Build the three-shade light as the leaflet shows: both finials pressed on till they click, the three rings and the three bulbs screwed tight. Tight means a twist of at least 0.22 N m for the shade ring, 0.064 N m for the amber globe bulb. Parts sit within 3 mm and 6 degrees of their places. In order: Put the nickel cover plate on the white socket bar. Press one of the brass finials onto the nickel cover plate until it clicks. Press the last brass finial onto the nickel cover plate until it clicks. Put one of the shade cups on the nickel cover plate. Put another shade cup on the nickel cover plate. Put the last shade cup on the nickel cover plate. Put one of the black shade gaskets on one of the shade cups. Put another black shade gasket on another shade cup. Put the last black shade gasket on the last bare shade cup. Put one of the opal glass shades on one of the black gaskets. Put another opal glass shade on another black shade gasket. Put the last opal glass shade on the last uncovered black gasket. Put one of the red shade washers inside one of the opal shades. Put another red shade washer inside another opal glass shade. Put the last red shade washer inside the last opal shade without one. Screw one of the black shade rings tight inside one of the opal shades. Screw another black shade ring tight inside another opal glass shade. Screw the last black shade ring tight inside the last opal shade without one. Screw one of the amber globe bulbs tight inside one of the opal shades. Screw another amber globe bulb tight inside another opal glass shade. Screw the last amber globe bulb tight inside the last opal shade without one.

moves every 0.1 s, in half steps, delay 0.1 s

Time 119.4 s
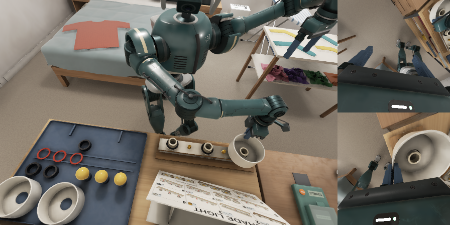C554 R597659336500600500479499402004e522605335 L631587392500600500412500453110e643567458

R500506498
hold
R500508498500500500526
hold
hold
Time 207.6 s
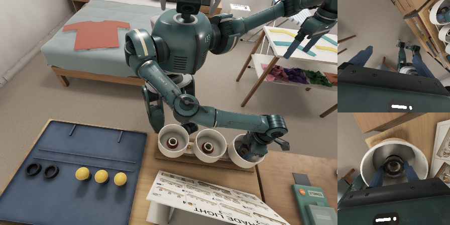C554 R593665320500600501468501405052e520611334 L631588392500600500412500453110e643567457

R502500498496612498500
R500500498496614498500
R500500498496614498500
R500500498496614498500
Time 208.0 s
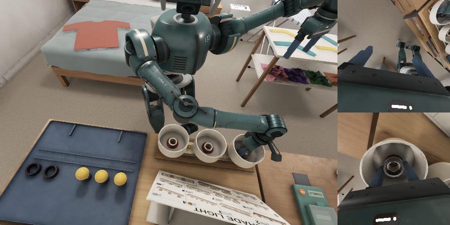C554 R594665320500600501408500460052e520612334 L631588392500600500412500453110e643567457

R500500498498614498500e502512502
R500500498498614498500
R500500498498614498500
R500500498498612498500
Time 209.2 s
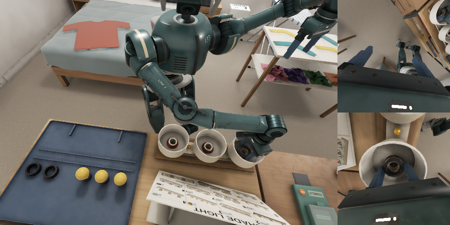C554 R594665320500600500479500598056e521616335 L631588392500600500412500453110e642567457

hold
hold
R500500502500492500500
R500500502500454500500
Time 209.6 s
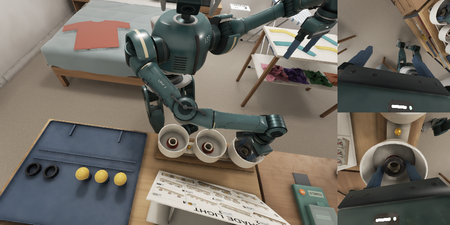C554 R594665320500600500479500598060e521616335 L631588392500600500412500453110e642567457

R500500500500414502500
R500500500500396502500
R500500500502392502500
R500500500502390502500
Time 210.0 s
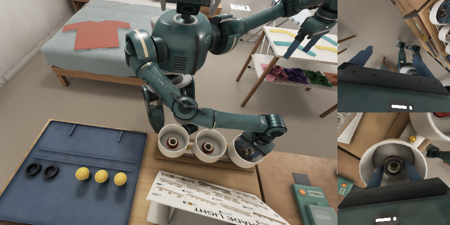C554 R594665320500600500420500559060e520614335 L631588392500600500412500453110e642567457

R500500500500392502500
R500500500500392502500
R500500500502390502500e500500500
R500500498502390502500
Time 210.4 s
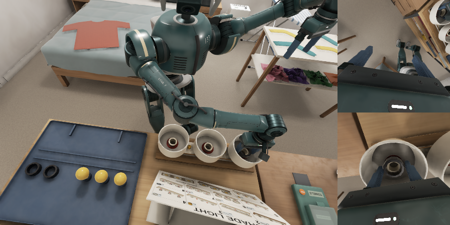C554 R594665320500600499400500493060e520613334 L631588392500600500412500453110e642567457

R500500500500392502500
R500498500500392502500
R500500500502392502500
R500500500502392502500
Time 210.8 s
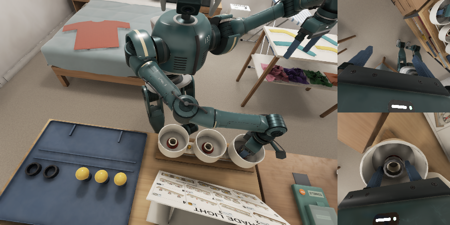C554 R594665320500600500436499423060e520612334 L631588392500600500412500453110e642568457

R500500500502390502500
R500500500500390502500
R500500500500392502500
R500500500502392502500
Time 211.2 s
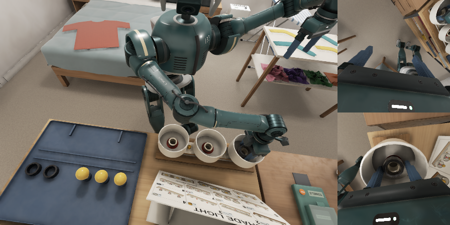C554 R594665320500600499511499401060e520611334 L631588392500600500412500453110e642568457

R500500498502392502500
R500500500502392502500
R500500500502390502500
R500500500500390502500
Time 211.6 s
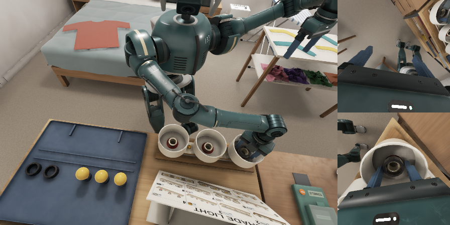C554 R594665320500600500579500439060e520609334 L631588392500600500412500453110e642568457

R500500500500392502500
R500500500502392502500
R500500500502392502500
R500500500500390502500
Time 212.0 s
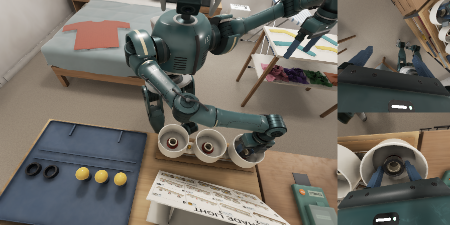C554 R594665320500600500599500515060e520608333 L631588392500600500412500453110e642568457

R500500500500398502500
R500500500502436502500
R500500500502476500500
R500500500500496500500
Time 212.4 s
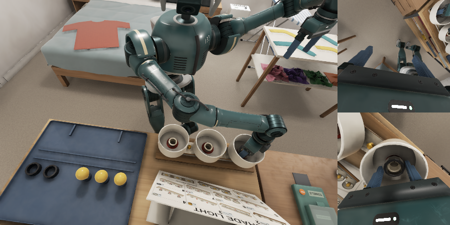C554 R594665320500600500574500567060e520608333 L631588392500600500412500453110e642568457

R500500500
R500500500500502500487
hold
R500500500500500500500
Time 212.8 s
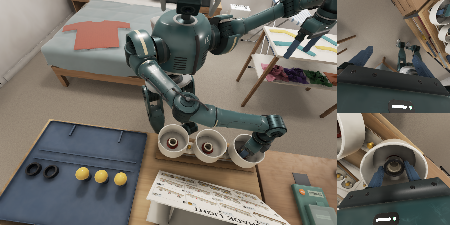C554 R594665320500600500574500567052e520608333 L631588392500600500412500453110e642568457

hold
R498500498500508500500
R498500498498546500494
R498500498498588500500e500508502
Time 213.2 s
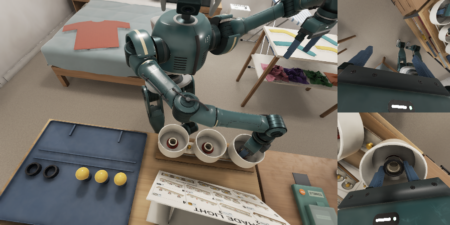C554 R594665320500600500578500563052e520608333 L631588392500600500412500453110e642568457

R500500500498610498500
R500500500498614498500
R500500500498614498500
R500500500498614498500
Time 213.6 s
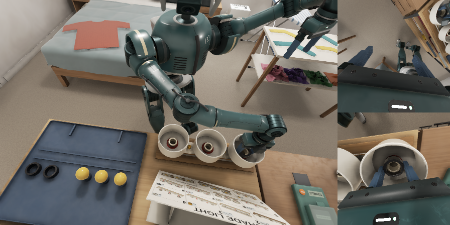C554 R594665320500600500599500489052e520609334 L631588392500600500412500453110e642568457

R500500500498614496500
R500500500498612496500
R500500500498612496500
R502500500498614496500
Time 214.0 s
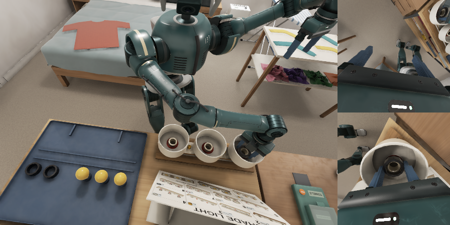C554 R593666320499600501549501413052e520610334 L631588392500600500412500453110e642568457

R502500498496614496500
R502500498496614496500e498512500
R502500498496614496500
R502500498496614498500
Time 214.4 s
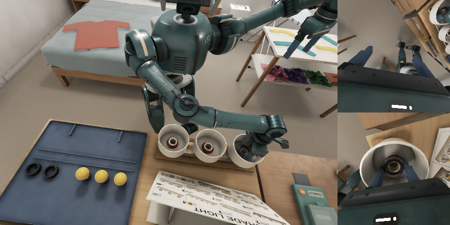C554 R593666320500600501478501402052e520611334 L631587392500600500412500453110e642567457

R502500498496612498500
R502500498496612498500
R502500498496614498500
R502500498498614498500
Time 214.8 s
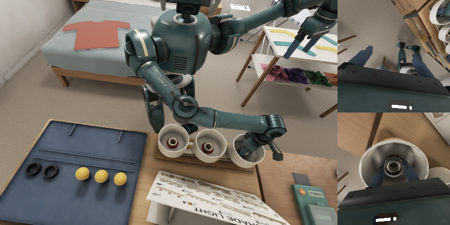C554 R594666320500600500408500460052e520613334 L631588392500600500412500453110e642567457

R500500498498614498500
R500500498498614498500
R500500498498612498500
R500500498498612498500
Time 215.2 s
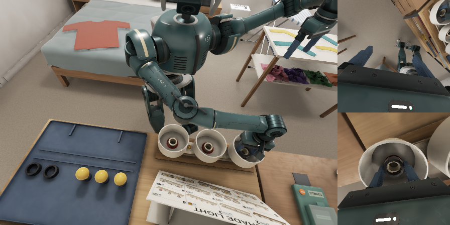C554 R594666320500600500405499532052e520614335 L631588392500600500412500453110e643567457

R500500498498614498500
R500500498496606496500e498514500
R500500498496568498500
R500500498498526498500
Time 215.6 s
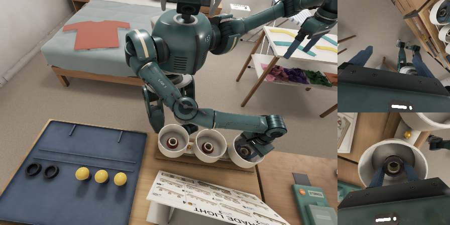C554 R594666320500600500454500589052e521615335 L631588392500600500412500453110e642567457

hold
hold
R500500498498500500514
R500500498498500500508
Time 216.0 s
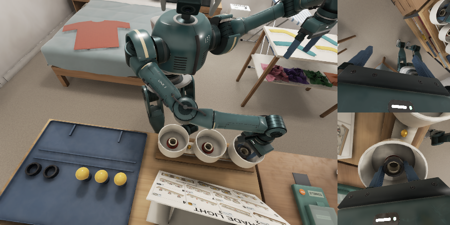C554 R594666320500600500459500591053e521616336 L631588392500600500412500453110e642567457

hold
hold
R500500502500492500500
R500500500500456500500
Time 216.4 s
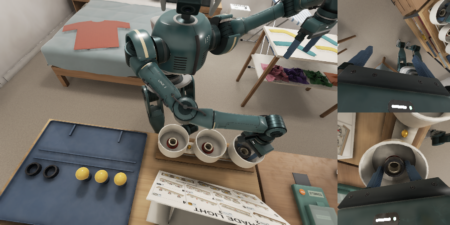C554 R594666320500600500459500591060e521616336 L631588392500600500412500453110e642567457

R500500500502416500500
R500500500502398502500
R500500500500394502500
R500500500500394502500
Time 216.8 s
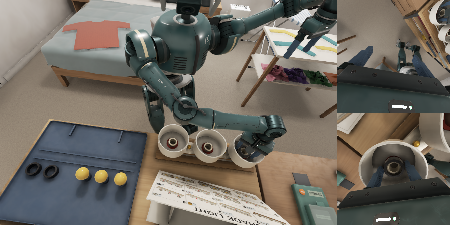C554 R594666320500600500414500552060e520615335 L631588392500600500412500453110e642567457

R500500500500394502500
R500500500502394502500
R500500500502394502500
R500500500500394502500
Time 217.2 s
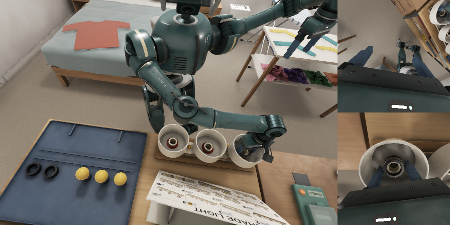C554 R594666320500600500403500476060e520613334 L631588392500600500412500453110e642568457

R500500500500394502500
R500500500502394502500
R500500500502394502500
R500500500500394502500
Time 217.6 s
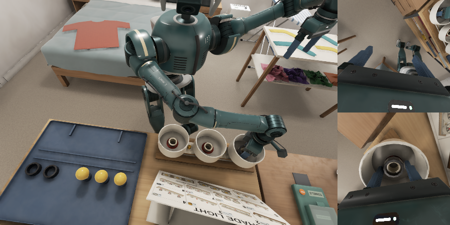C554 R594666320500600500448500414060e520611334 L631588392500600500412500453110e642568457

R500498498500394502500
R500498500502394502500
R500500500502394502500
R500502500502394502500
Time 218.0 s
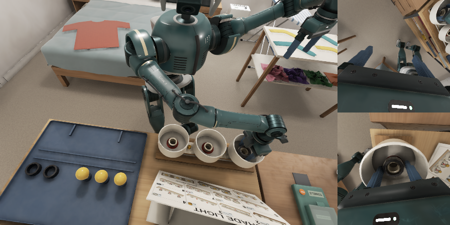C554 R594666320500600500534500406060e520610334 L631588392500600500412500453110e642568457

R500500500502394502500
R500500500500394502500
R500500500500394502500e498502500
R500500500502394502500
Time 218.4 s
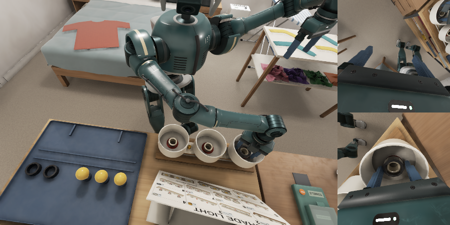C554 R594666320500600499586500448060e520609334 L631588392500600500412500453110e642567457

R500500500502394502500
R500500500500394502500
R500500500500400502500
R500500500502436500500
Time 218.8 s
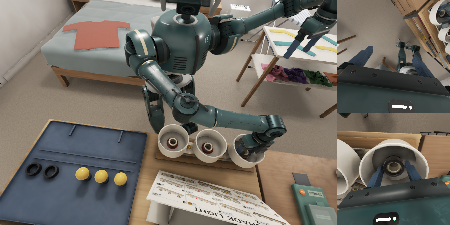C554 R594666320500600499597500524060e520609334 L631588392500600500412500453110e642567457

hold
hold
hold
R500500500498500502497
hold
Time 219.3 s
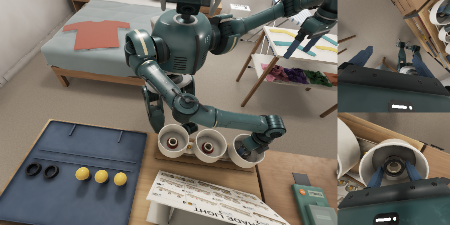C554 R594666320500600500591500541060e520609334 L631588392500600500412500453110e642567457

R500498500500500500500
R500500500500500500497
hold
R500500500500500500497
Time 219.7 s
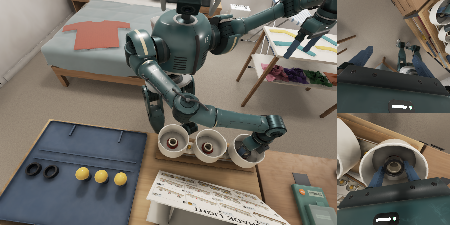C554 R594666320500600500591500542054e520609334 L631588392500600500412500453110e642567457

hold
R500500500500500500497
hold
hold
R500500500500526500500
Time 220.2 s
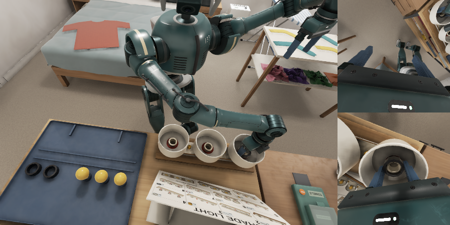C554 R594666320500600500591500542052e520609334 L631588392500600500412500453110e642567457

R500500500500570498500
R500500500500600498500
R500500500500610498500
R500500500498612498500
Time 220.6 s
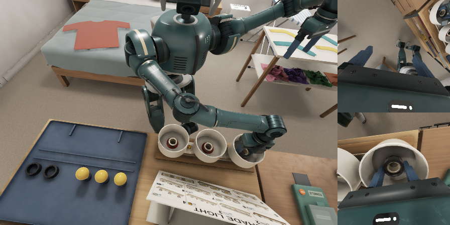C554 R594666320500600500598500479052e520609334 L631588392500600500412500453110e642567457

R500500500498614496500
R500500500498614496500
R500500500498612498500e498510502
R502500500498612498500
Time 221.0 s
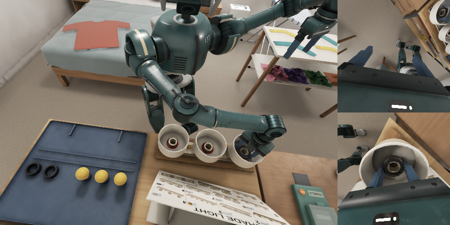C554 R593666320500600500559500419052e520609334 L631588392500600500412500453110e642567457

R502500500498612496500
R502500498498612496500
R502500498498614496500
R502500498498614498500
